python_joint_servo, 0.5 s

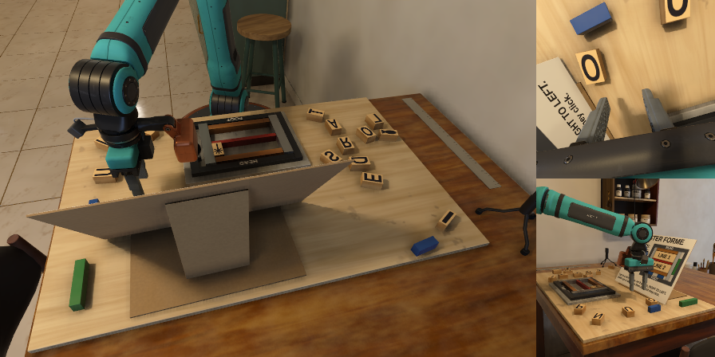R joints 7 10 96 0 74 -107, 746 -79 79, -1 1 -100, -98 -18 1, 46. Camera 1215 202 593, -70 -2 -71, -6 100 3
arm.servo_j([0.116, 0.178, 1.679, 0.007, 1.289, -1.873])
arm.gripper.move(0.046)

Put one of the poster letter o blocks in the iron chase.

arm.servo_j([0.164, 0.269, 1.567, 0.001, 1.303, -1.884])
